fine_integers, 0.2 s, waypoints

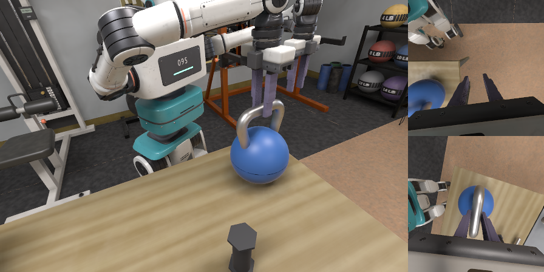R 483 -42 233, 0 0 -100, 95 -31 0, 30. L 470 251 197, 0 0 -100, 32 95 0, 43. Base. Camera 712 -528 506, -57 61 -55, 76 64 -9
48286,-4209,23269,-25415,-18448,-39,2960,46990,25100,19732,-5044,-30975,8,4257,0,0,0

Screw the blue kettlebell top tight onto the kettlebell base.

48151,-4155,23289,-28843,-12377,88,1971,46952,25134,19718,-5040,-30980,10,4257,-9,0,-2
